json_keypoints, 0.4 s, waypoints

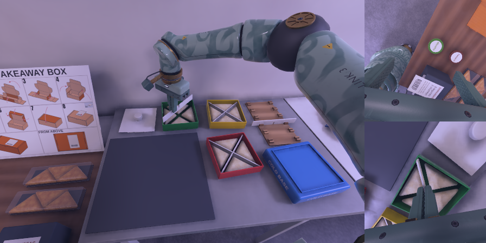R 621 -155 81, 0 0 -100, 86 51 0, 2. L 285 429 155, -1 0 -100, 100 0 -1, 110. Base. Head -21 46. Camera 187 -28 472, 66 -25 -71, -35 -94 0
{"right": {"points": [621.6, -155.0, 200.7, 612.0, -160.7, 80.7, 630.8, -149.4, 80.7]}, "left": {"points": [286.5, 429.8, 275.0, 350.4, 429.0, 154.4, 220.4, 429.5, 155.7]}, "base": [0.0, 0.0, 0.000], "head": [-0.358, 0.795]}

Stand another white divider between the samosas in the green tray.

{"right": {"points": [623.0, -155.6, 193.0, 614.2, -160.8, 73.0, 631.3, -150.4, 73.0]}, "left": {"points": [286.5, 429.8, 275.1, 350.4, 428.9, 154.5, 220.4, 429.4, 155.7]}, "base": [0.1, 0.0, 0.000], "head": [-0.355, 0.795]}
